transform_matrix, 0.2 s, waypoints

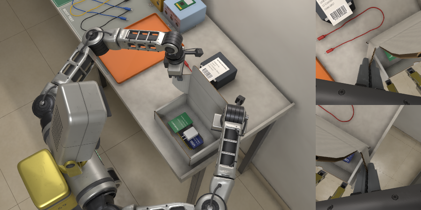R 540 -151 199, 12 12 -98, 70 -71 0, 2. L 534 129 200, 13 -12 -98, -67 -75 0, 2. Base. Camera 39 -503 1450, 25 40 -88, 85 -53 0
right matrix: 0.699 0.704 0.122 0.540 0.694 -0.710 0.122 -0.151 0.173 -0.001 -0.985 0.199; gripper: 0.002
left matrix: 0.735 -0.666 0.128 0.534 -0.655 -0.746 -0.117 0.129 0.173 0.002 -0.985 0.200; gripper: 0.002
base: 0.000 0.000 0.000

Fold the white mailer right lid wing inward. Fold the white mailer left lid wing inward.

right matrix: 0.809 0.570 0.142 0.536 0.561 -0.822 0.099 -0.146 0.173 -0.001 -0.985 0.199; gripper: 0.000
left matrix: 0.837 -0.530 0.138 0.529 -0.522 -0.848 -0.094 0.125 0.167 0.007 -0.986 0.200; gripper: 0.000
